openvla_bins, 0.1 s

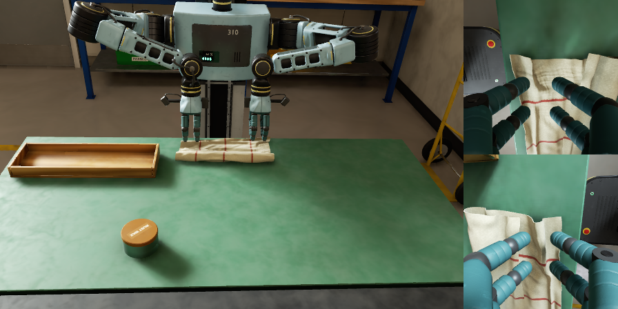R -128 -61 1288, -3 91 41, -4 -41 91, 20, tips 19 -18 131, 19 18 131, -19 18 131, -19 -18 131. L 85 -65 1307, -3 91 40, 5 41 -91, 22, tips 19 19 131, 19 -19 131, -19 -20 131, -19 19 131. Base. Camera 706, 4 -83 -56

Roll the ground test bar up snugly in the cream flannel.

128 131 129 127 128 128 47 128 128 128 128 128 128 128 128 128 128 128 128 128 130 130 128 128 128 51 128 128 128 128 128 128 128 128 128 128 128 128 128 128 128
